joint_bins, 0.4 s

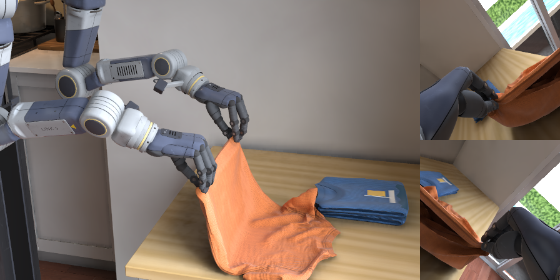R joints 38 -10 -30 110 24 -48 -33, 481 -163 195, 37 10 -92, 89 23 39, 0, tips 16 38 126, 23 50 126, 4 48 125, -13 47 122, -27 49 109. L joints -15 -7 2 109 3 -42 -2, 482 96 195, 38 -10 -92, -89 23 -39, 0, tips 16 -40 126, 22 -53 127, 5 -52 125, -13 -47 122, -28 -49 109. Torso joints 715. Base. Camera 789 -1219 707, -25 90 -36, 96 26 -1

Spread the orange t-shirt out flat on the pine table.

135 92 140 125 138 137 87 0 128 128 128 128 128 128 128 128 128 128 128 128 128 128 128 127 99 118 124 112 147 144 0 128 128 128 128 128 128 128 128 128 128 128 128 128 128 128 128 128 128 128
